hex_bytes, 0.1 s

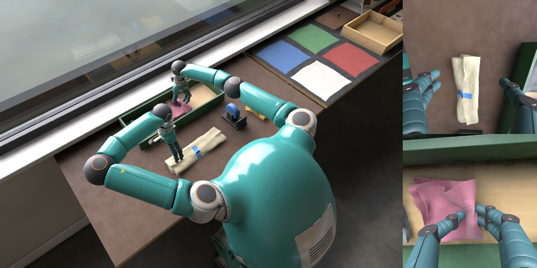R -126 1083 1030, -1 100 -1, 78 2 62, 16, tips 0 -17 145, 12 16 147, -12 16 147. L -152 985 663, 2 100 0, -61 1 79, 108, tips 0 63 146, 12 -62 147, -12 -62 147. Base. Camera 1119, -2 80 60, 100 2 0

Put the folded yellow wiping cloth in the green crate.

7FF8058007F17F97FFD068008008008008008008008167FF800800800800800800258800800800800800800800800800800800800
